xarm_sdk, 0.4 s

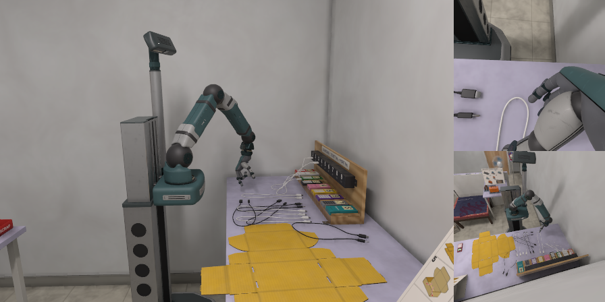R 365 311 84, 36 -50 -78, -69 42 -59, 49, tips 15 3 125, 15 90 126, 6 44 75. Base. Camera 285 -1303 580, -2 98 -20, 100 1 -3
arm.set_servo_cartesian([364.9, 310.9, 84.5, -143.1, -11.2, -129.6])
arm.set_gripper_position(431)
arm.move_thumb(15.4, 3.2, 125.0)
arm.move_index(15.4, 90.2, 125.7)
arm.move_middle(6.0, 43.6, 74.8)
base.move(0.0, 0.0, 0.0)

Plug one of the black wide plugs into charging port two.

arm.set_servo_cartesian([329.2, 283.4, 72.8, -153.9, -22.1, -101.6])
arm.set_gripper_position(434)
arm.move_thumb(15.4, 2.9, 124.9)
arm.move_index(15.6, 90.3, 125.6)
arm.move_middle(6.0, 43.7, 74.1)
